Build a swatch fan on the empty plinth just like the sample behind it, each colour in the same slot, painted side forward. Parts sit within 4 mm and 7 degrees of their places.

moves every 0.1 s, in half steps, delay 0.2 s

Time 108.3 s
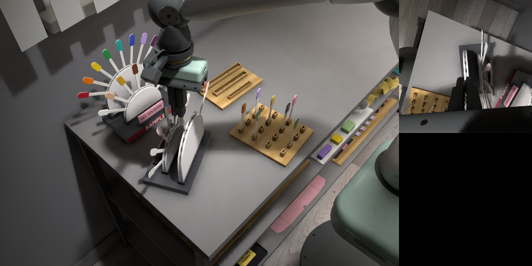C549 R482641384497600492405500530003e574575388

R500502500
R502504502
R502506504
R502508504
R502512502
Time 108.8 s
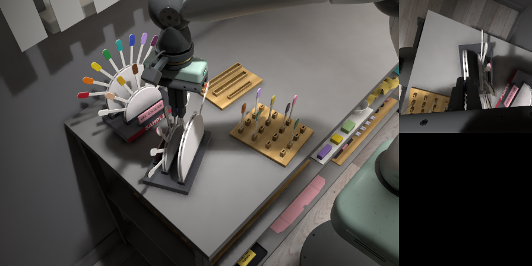C549 R482642385497600492405500530003e574575388

R502512502
R502510504
R500510504
R500510502
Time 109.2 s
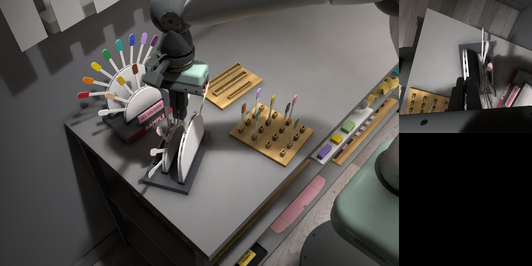C549 R483644386497600492405500530003e574575388

R502512502
R502512502
R500510504
R500506502
